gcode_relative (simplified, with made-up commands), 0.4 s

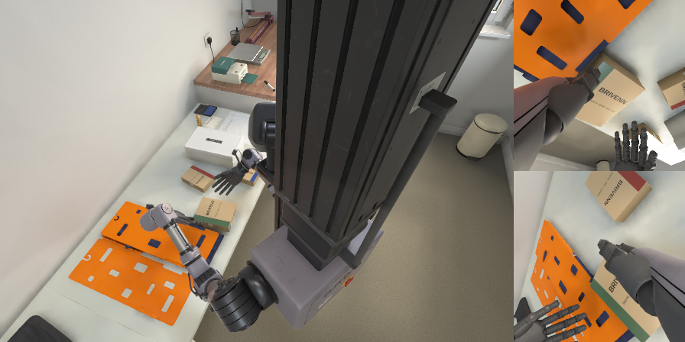R 596 -38 192, -27 96 -6, 58 11 -81, 29, tips 55 104 74, 30 143 97, 5 153 102, -20 145 98, -45 123 84. L 593 101 203, 32 -94 -8, 20 -2 98, 28, tips 55 -104 74, 30 -141 100, 5 -153 102, -20 -145 97, -44 -123 85. Base. Camera -169 290 1259, 52 -38 -76, -62 -78 -4

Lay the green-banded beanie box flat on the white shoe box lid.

T1 G91 G1 X-15.9 Y-18.1 Z-15.2 A-2.4 B-10.3 C5.3 S29.4
T2 G91 G1 X-16.8 Y-16.6 Z-10.6 A-3.6 B9.3 C7.2 S27.9
T2 M100 (index) 0.4 -1.0 -0.9
